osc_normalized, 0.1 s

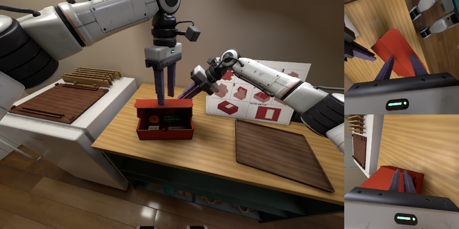R 623 -49 118, 12 64 -76, -3 -76 -65, 14. L 501 21 215, -9 1 -100, -87 48 8, 58. Base. Head 0 43. Camera 153 0 458, 73 0 -69, 0 -100 0

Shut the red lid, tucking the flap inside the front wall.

[0.017, 0.077, -0.061, 0.034, 0.033, 0.022, 0.78, -0.004, 0.000, -0.011, 0.000, -0.007, 0.000, 0.10, 0.000, 0.000, 0.000, 0.000, 0.000]
